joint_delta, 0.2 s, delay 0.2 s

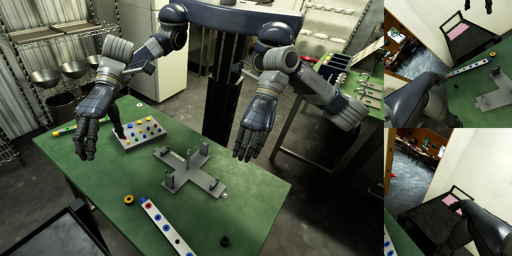R joints 15 71 -47 81 34 -76 37, 654 -32 1165, 26 22 -94, 95 14 29, 96, tips 15 -12 123, 23 106 124, 6 106 125, -10 40 66, -21 39 60. L joints 68 78 -60 125 67 -97 46, 417 248 1123, 0 0 -100, -100 0 0, 96, tips 15 12 123, 21 -106 124, 4 -106 125, -13 -107 122, -28 -104 102. Torso joints 630. Base. Camera 881 301 1527, -69 -33 -64, -48 88 6

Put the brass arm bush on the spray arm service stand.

R583495353494636568604500t500500500r500500499l500500500 L500501502499502499500500 T499 B500500500
